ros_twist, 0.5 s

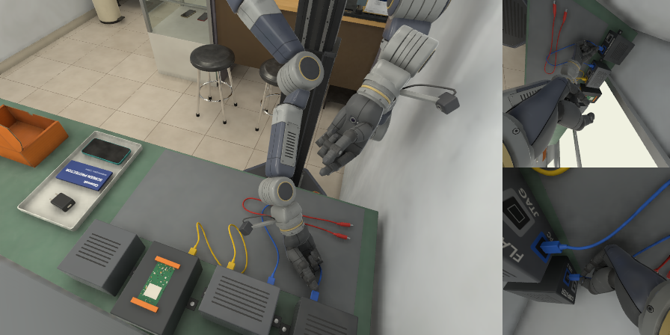R 578 181 38, 70 70 -10, -20 6 -98, 0, tips 14 38 124, 17 53 125, 6 44 71, -10 40 63, -21 40 56. L 470 121 338, 89 -45 -7, 7 -3 100, 8, tips 15 -30 124, 16 -64 125, 6 -44 74, -10 -41 66, -21 -40 59. Base. Camera 802 85 706, -59 -18 -78, -33 94 3

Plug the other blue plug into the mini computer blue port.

right_twist: {linear: {x: 0.014, y: -0.005, z: 0.010}, angular: {x: 0.00, y: 0.00, z: 0.00}}
right_gripper: {position: 0.000}
right_thumb: {thumb_x: -0.002, thumb_y: -0.011, thumb_z: 0.005}
right_index: {index_x: -0.002, index_y: 0.009, index_z: 0.005}
right_middle: {middle_x: 0.000, middle_y: 0.000, middle_z: -0.005}
right_ring: {ring_x: 0.000, ring_y: 0.000, ring_z: -0.002}
right_little: {little_x: -0.001, little_y: -0.001, little_z: -0.003}
left_twist: {linear: {x: 0.000, y: 0.000, z: 0.000}, angular: {x: 0.00, y: 0.00, z: 0.00}}
left_gripper: {position: 0.008}
left_thumb: {thumb_x: 0.000, thumb_y: 0.000, thumb_z: 0.000}
left_index: {index_x: 0.000, index_y: 0.000, index_z: 0.000}
left_middle: {middle_x: 0.000, middle_y: 0.000, middle_z: 0.000}
left_ring: {ring_x: 0.000, ring_y: 0.000, ring_z: 0.000}
left_little: {little_x: 0.000, little_y: 0.000, little_z: 0.000}
cmd_vel: {linear: {x: 0.000, y: 0.000}, angular: {z: 0.000}}
